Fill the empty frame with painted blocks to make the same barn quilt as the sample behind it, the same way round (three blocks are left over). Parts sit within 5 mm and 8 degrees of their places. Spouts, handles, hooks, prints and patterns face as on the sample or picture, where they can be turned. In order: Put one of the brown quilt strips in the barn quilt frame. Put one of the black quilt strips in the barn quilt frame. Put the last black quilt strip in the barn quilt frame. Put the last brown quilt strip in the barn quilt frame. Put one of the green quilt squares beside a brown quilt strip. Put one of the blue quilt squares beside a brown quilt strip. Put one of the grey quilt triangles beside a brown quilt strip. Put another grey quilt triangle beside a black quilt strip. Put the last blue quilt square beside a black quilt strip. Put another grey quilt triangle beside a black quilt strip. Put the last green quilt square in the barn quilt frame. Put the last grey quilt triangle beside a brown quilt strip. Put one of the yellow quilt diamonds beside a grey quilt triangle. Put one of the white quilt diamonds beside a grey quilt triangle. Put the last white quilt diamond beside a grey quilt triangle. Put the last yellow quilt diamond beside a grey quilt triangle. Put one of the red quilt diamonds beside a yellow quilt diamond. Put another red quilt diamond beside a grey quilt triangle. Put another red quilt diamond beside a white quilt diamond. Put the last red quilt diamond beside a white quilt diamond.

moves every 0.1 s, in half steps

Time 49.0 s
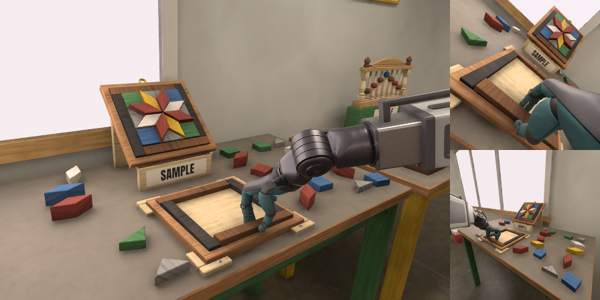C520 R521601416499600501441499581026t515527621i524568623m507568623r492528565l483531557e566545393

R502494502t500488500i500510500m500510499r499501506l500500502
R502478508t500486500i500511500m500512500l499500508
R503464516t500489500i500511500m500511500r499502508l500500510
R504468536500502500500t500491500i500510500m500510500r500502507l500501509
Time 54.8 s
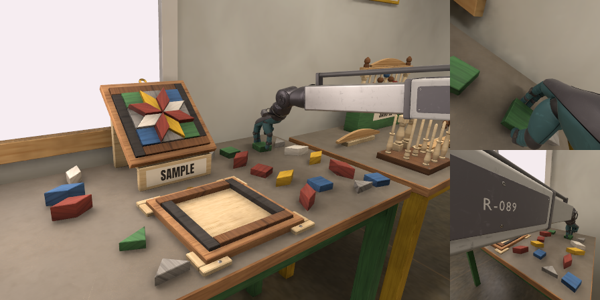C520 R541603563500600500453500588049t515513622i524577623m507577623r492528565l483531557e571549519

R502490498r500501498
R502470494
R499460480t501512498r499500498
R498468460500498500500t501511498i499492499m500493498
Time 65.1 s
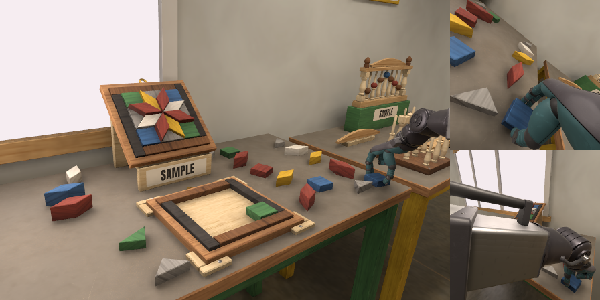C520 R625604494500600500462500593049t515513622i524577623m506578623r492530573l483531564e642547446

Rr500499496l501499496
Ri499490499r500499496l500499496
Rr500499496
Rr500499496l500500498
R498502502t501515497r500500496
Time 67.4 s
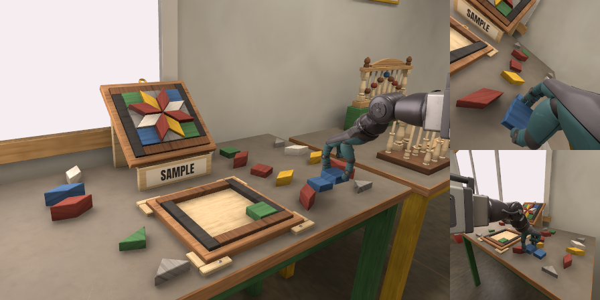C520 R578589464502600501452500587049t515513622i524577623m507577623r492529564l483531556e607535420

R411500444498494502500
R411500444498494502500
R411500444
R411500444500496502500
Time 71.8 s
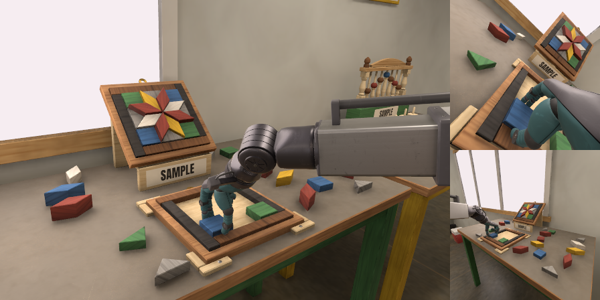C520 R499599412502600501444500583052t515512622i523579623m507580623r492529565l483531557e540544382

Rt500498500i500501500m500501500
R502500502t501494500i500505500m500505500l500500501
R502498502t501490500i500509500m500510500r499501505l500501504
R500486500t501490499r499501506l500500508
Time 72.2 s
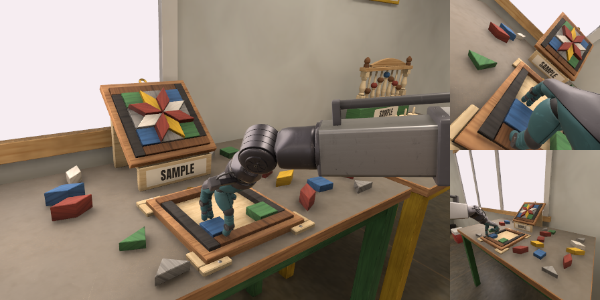C520 R499599412502600501444500583063t515507622i524585623m507585623r492529567l482531558e540544382

R496468494t500497500m499504500l500501509
R487466481500498502500t500502500r500501503l500501505
R472480463500496502500t500504500r500501503l500502504
R457496444500494500500r500501503l500501502
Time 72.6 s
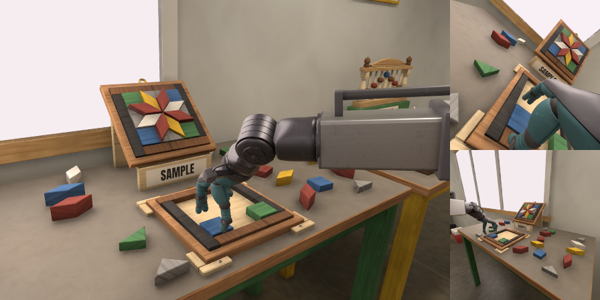C520 R496593407501600501443500582069t515505622i524589623m506589623r492531574l482532566e538539378

R447506426500494500500r500501503l500501502
R442512418500494500500r500500502l500500502
R443514422498492502500r500500502l500500503
R451514432498492502500
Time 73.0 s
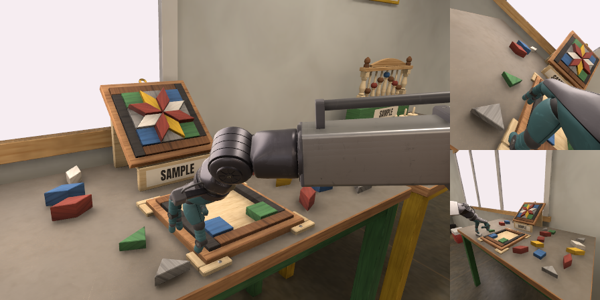C520 R483596390501600501439499579068t515506622i524589623m506589623r492531577l482532569e528541364

R462512448
R477508467498496502500
R491502488
hold
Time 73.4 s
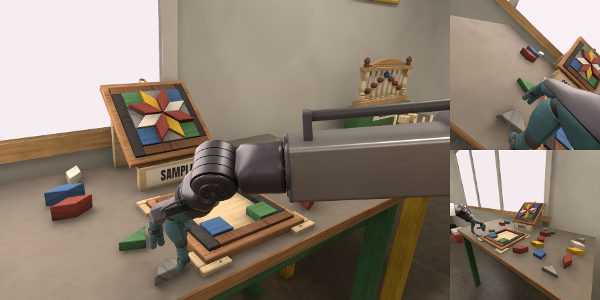C520 R478598382500600501436499577068t515506622i524589623m506589623r492531578l482532570e523543358

R500498504500500500500
hold
hold
R500514502t500503500i500499500m500497499
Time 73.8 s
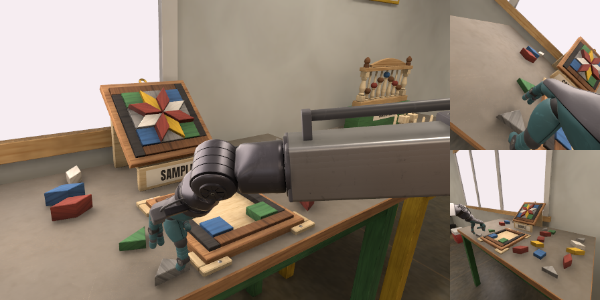C520 R478598382500600501436499577068t515506622i524589623m506589623r492531578l482532570e523543358

R500528502t500506500i500495500m500494499
R500528502t500509500i500492500m500491500
R502522504t500510500i500490500m500490500
Ri500490500m500489500
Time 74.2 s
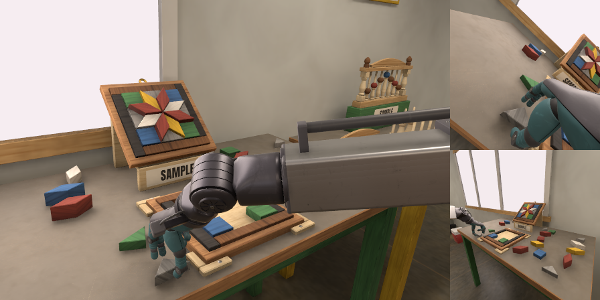C520 R477603382500600501436499577051t515515622i524581623m506580623r492531578l482532570e523548358

R500502502t500505500i500489500m500489500
Rt500505500i500489500m500489500
Rt500505500i500494500m500495500
Rt499506500i500496500m500497500
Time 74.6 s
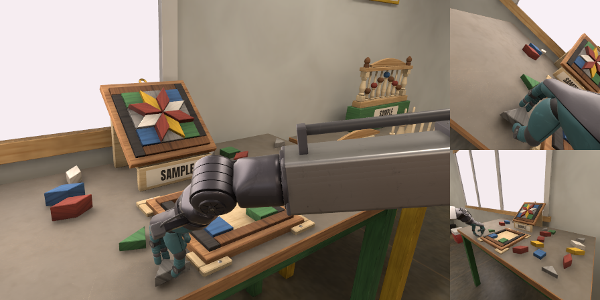C520 R477604382500600501436499577031t516521622i524568623m506567623r492531578l482532570e523548358

hold
Rt500502499i500497499m500498499
Rt501507498i499494499m500495498r500499497l501500499
Rt502513496i499492498m500492497r500499496l502499496
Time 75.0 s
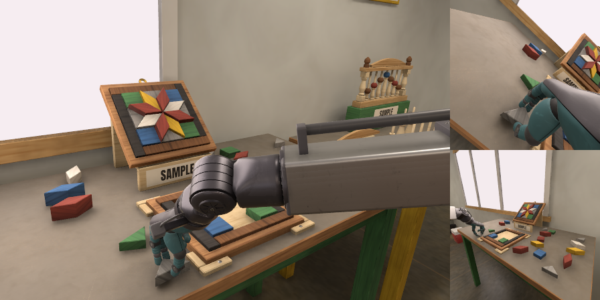C520 R477604382500600501436499577028t515523622i524566623m506566622r492531577l482532570e523548358

Rt502514496r500499496
Rt502515496i499492499m500492498r500499496l502499496
Rr500499496l501500496
Rt501514496r500499496l501499496
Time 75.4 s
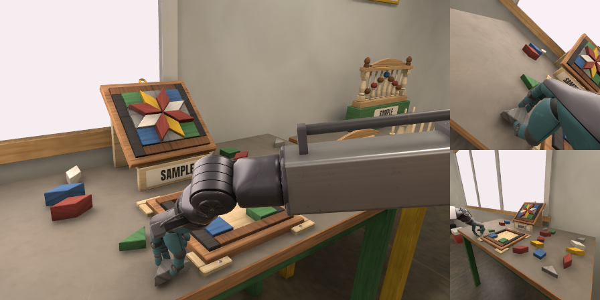C520 R477604382500600501436499577026t516524621i524565623m506566623r492530573l483531564e523548358

Rr500499496l501500496
R502496504r500499496l501500496
R504480506r500499496
R506462510r500499496l500500498
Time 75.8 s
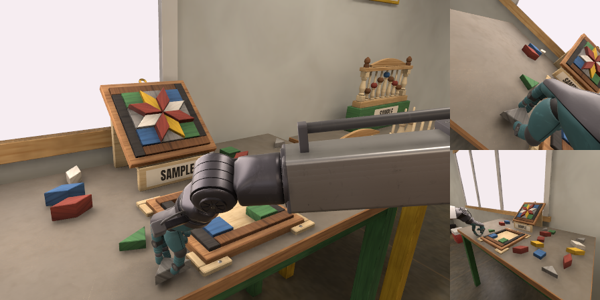C520 R478602382500600501436499577026t516524622i524564623m506565623r492528568l484531559e523547358

R519456521500502500500
R536460536r500500497l500500499
R550466556498502502500
R561476567498504502500
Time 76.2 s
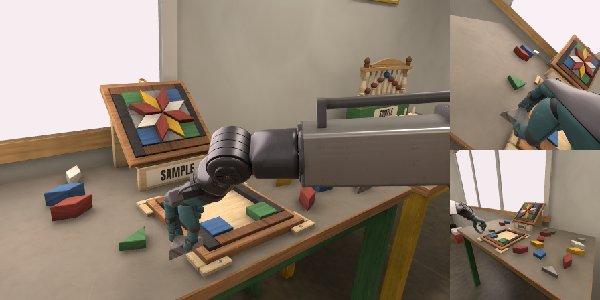C520 R485593389499600500437499578026t516524622i524564623m506565623r492528566l483531557e530539364

R567484573500506500500
R569490573500504500500r500501498
R569496573500504502500
R567500573500504502500
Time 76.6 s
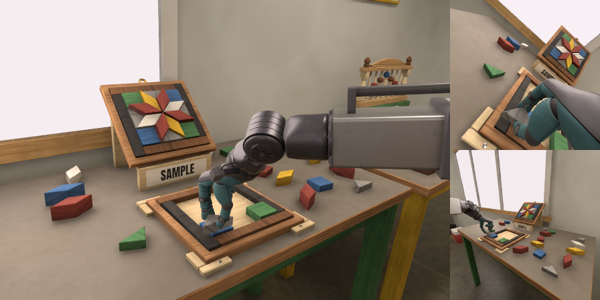C520 R500591405498600500440499580026t516524622i524564623m506565623r492529565l483531557e544537377

R563504569500504500500
R557506564500504500500
R546508550500504500500
R536508538
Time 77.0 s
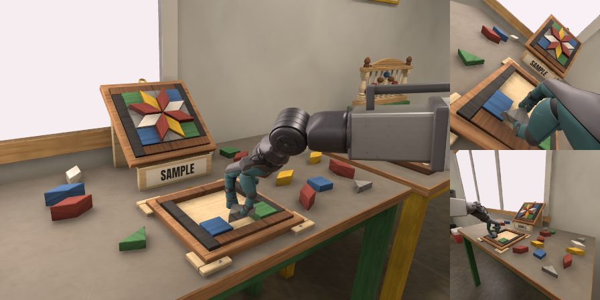C520 R512592418497600500442499582026t516524622i524564623m506565623r492529565l483531557e555538387

R519506521
hold
hold
hold
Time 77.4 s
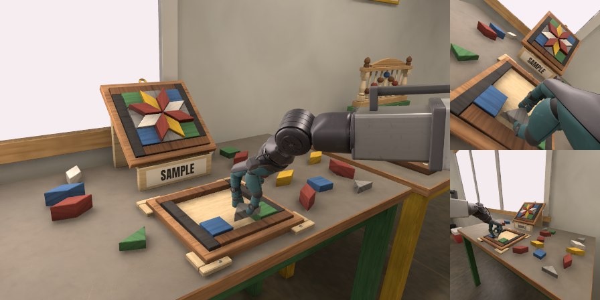C520 R514593420498600500442499582026t516524622i524564623m506565623r492529565l483531557e557539389

R500506502
R500514502
R500518502
R500520500
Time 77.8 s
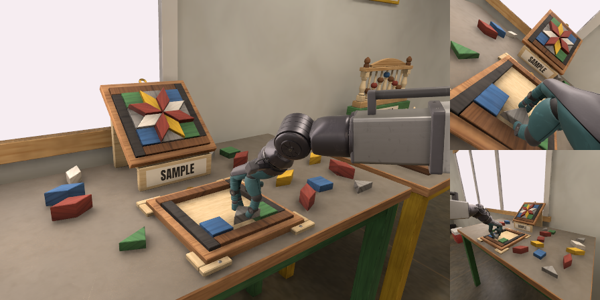C520 R514595420498600500442499582026t516524622i524564623m506565623r492529565l483531557e556541389

R500520502
R502516502
R502508502
hold
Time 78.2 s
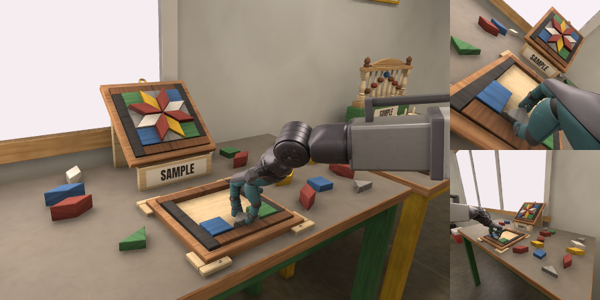C520 R514599420498600500442499582026t516524622i524564623m506565623r492529565l483531557e556544388

hold
R502502502t501511498i499495499m500494498
Rt500504499i500498499m500498499
R504500500t500499500i500501500m500501500r500500501
R504500500r500500501
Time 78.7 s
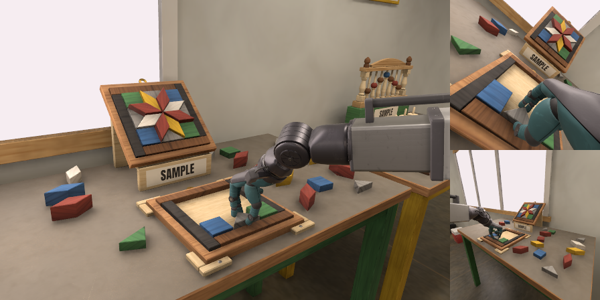C520 R514599420498600500442499582028t516523622i524566623m506566623r492529565l483531557e556544388

Rt500499500m500501500r500500499
Rt500499500i500501500m500501500r500500499
R502498502t500497500i500503500m500503500
R502494502t500493500i499508500m500509500r500500503l500500502
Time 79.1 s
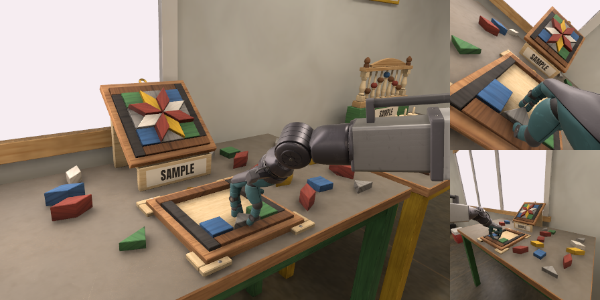C520 R515599420498600500442499582032t516521622i524568623m506568623r493529565l483531557e557544388

R504478506t500490500i499513500m500512500r499501507l500500505
R509466512t500490500i500513500m500512500r499501505l499501510
R523470525
R538480540t499498500r500501503l500500503
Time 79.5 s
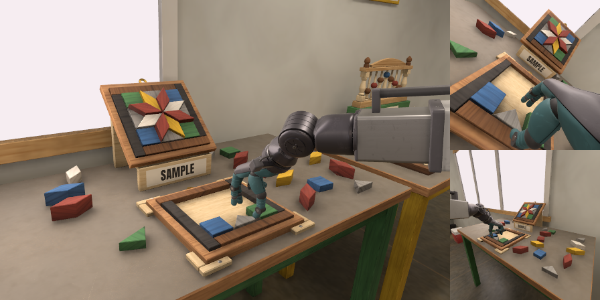C520 R517594422498600500442499582057t516510622i524582623m506582623r492530572l482531565e559539390

R554488556t499501501r500501503l500501502
R567492565t500502500r500501503l500501502
R575494569t500502500r499501503l500501502
R577496571502500498500r499501503l500501502
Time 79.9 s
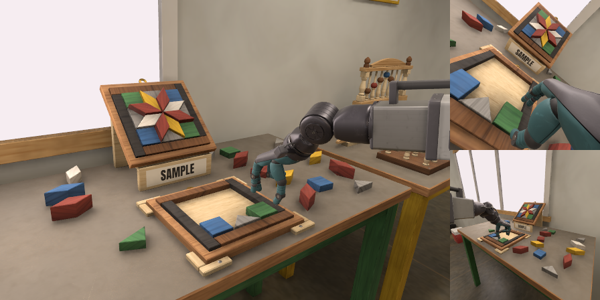C520 R531591435498600500442499582056t515512622i524583623m506583623r492531575l482532567e571538400

R577498569502498498500l500501502
R581498569
R583498564
R583500562l501500501
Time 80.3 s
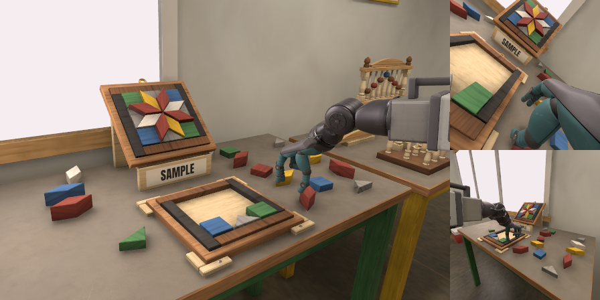C520 R548591450498600500441499581056t515512622i524583623m506583623r491532578l481533569e586537412

R583502560500500498500
R587502560
R589502556l500500501
R588504554
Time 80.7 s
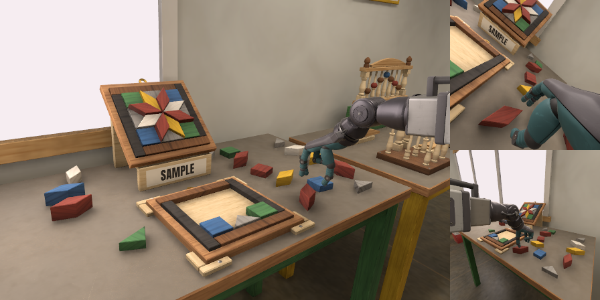C520 R567591462499600500441499581056t515512622i524583623m506583623r491532578l482532570e601537421

R588508552502498498500l500500501
R590514552
R590516548
R590516546
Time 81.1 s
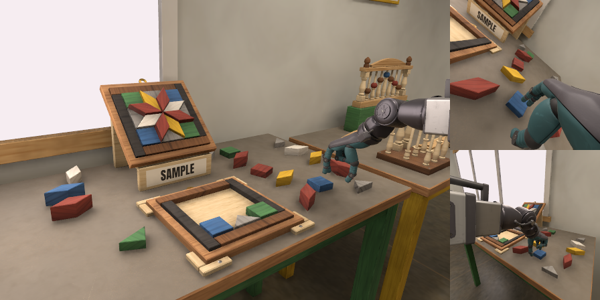C520 R587594473499600500440499580056t515512622i524583623m506583623r491532578l481532570e617539430

R586516540500500498500
R580514537
R563512529
R547510522
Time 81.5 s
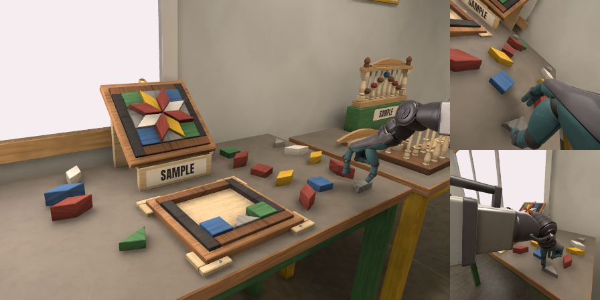C520 R604597480500600500440500580056t515512622i524583623m506583623r491532578l481532570e630542437

R525506511
R508502504
hold
hold
hold
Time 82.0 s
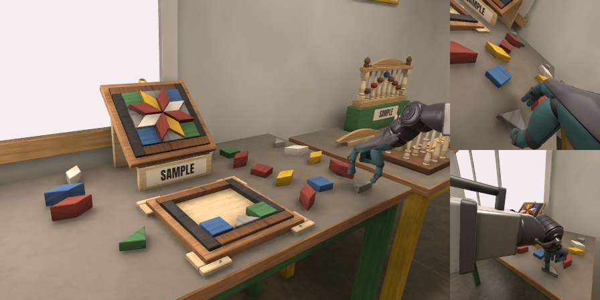C520 R607598482500600500440500580056t515512622i524583623m506583623r491532578l481532570e633542438

hold
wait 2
R498516500500498500500t500503500m500496500
R498530500t500507500i500496500m500493500
R500528502t500510500i500493500m500490500
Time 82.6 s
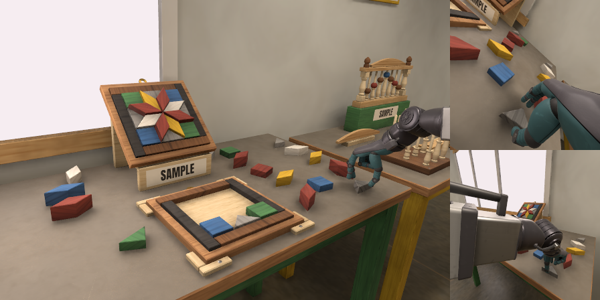C520 R607602482500600501440500580048t515517622i524581623m506578623r491532578l481532570e632545438

R500520502t500509500i500492500m500489500
R500512502t500506500i500493500m500494500
Rt500504500i500493500m500495500
Rt500501500i500491500m500496500
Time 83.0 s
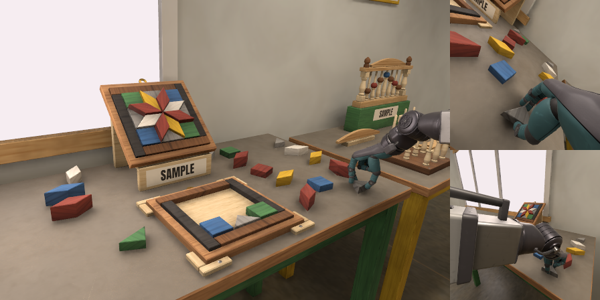C520 R607604482500600501440500580031t515524622i524571623m506569623r491532578l481532570e632547438

Rt500504500
Rt500502499m500498499
Rt501509497i499496499m500496498r500499498l501500499
Rt501515495i499493498m500494497r501499496l502499496
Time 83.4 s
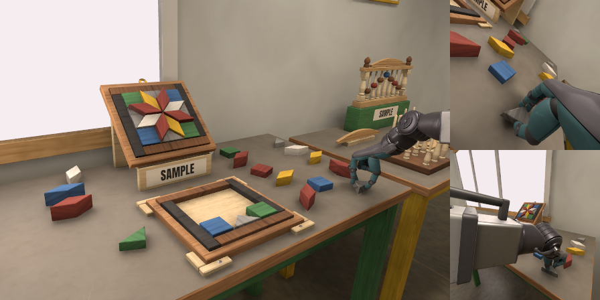C520 R607604482500600501440500580027t515525622i524567623m506567623r491531577l482532569e632547438

Rt501516495i499492498m500493497
Ri498491498m500492498r500499496l502499496
Rr500499496l501499496
R500498500r500499496l501499496
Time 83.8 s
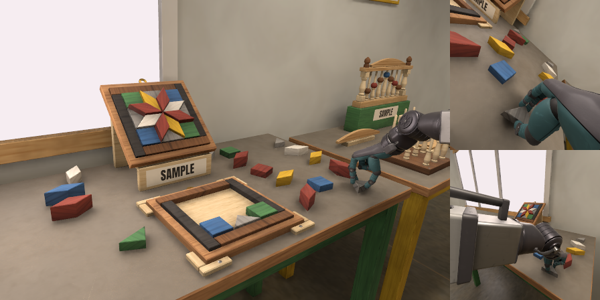C520 R607604482500600501440500580026t515526621i524567623m506567623r492530573l483531563e632547438

R498480500500498500500r500499496l501500496
R494462498500496500500r500499496l501500497
R480464491498488500500r500499496l500500497
R461472486498482500500r500499496
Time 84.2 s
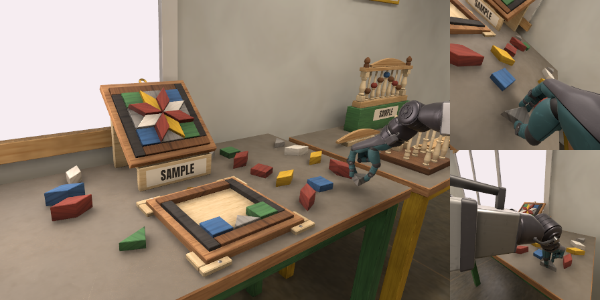C520 R603597480500600500435500576026t515526621i524567623m506567623r492529568l483530559e631542438

R447480480500474500500m500492497r500500496l500500498
R435482477500468500500
R431484473498466502500r500500496l500501499
R429484471498464502500
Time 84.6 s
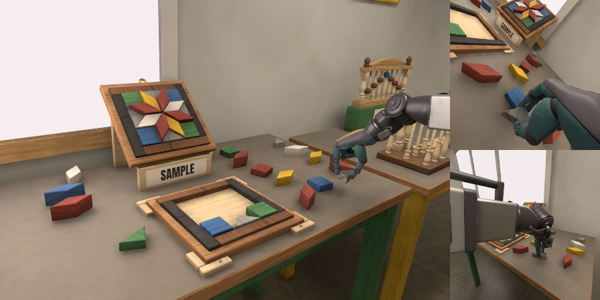C520 R589593474500600500419500558026t515526621i524567623m506566623r492529565l483531557e623539438

R427484471500464502500
R427484473498464502500
R427486473498464502500
R427490473498464502500
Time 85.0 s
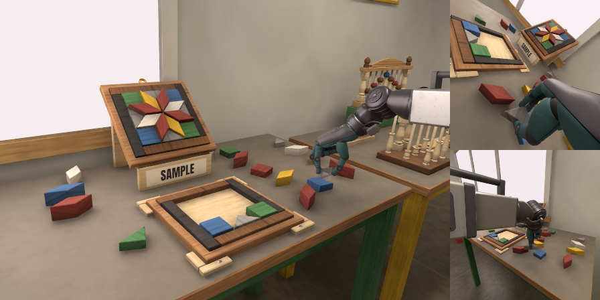C520 R573590468500600500406500534026t515526621i524567623m506566623r492529564l483531556e612536439

R427494471498462500500
R429496471498464500500
R427500473498464502500
R427502473498464502500
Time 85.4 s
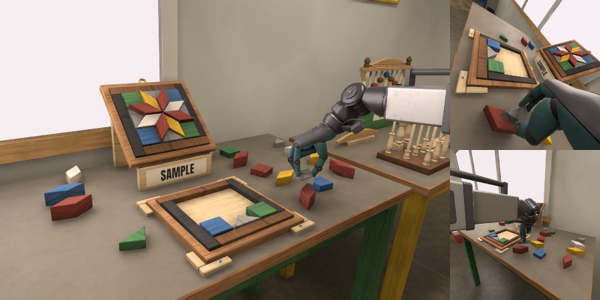C520 R557589461500600499400501507026t515526621i524567623m506566623r492529564l483531556e598535442

R429502473498464502500
R429502473498464502500
R429506473498464500500
R429506473498466500500
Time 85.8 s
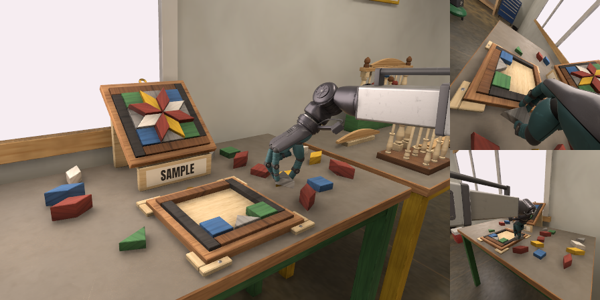C520 R540590455501600498402501479026t515526621i524567623m506566623r492529564l483531556e583536445

R429506471498464502500
R429508471498464502500
R433508475498466500500
R439508477500470500500
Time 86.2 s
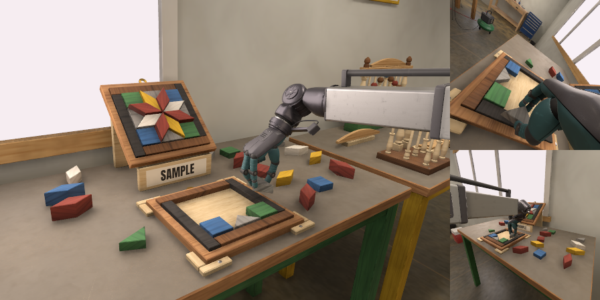C520 R525592449502600498411501454026t515526621i524567623m506566623r492529564l483531556e565538447

R451508482500476500500
R465508488498482500500
R484506495
R496502498500498502500
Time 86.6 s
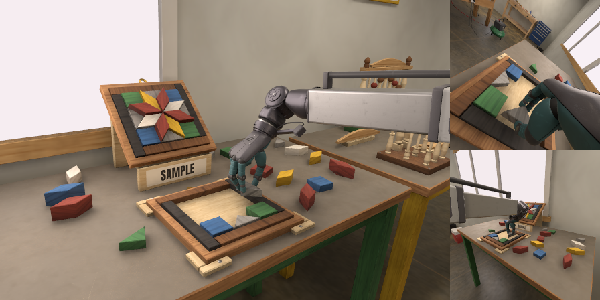C520 R518593446502600498417500445026t515526621i524567623m506566623r492529564l483531556e555540447

R502498500500500502500
R502498502
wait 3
R502498502
hold
hold
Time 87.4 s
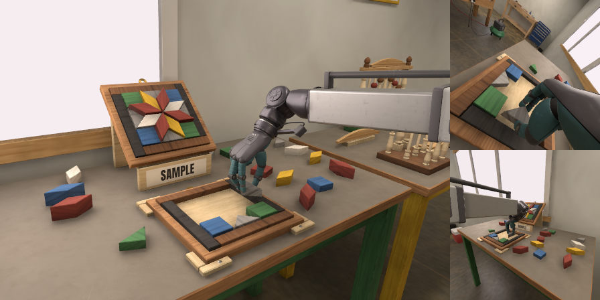C520 R518593446502600498417500445026t515526621i524567623m506566623r492529564l483531556e555540447

hold
R502506502502498502500
R502514500
R502518500
R502520500
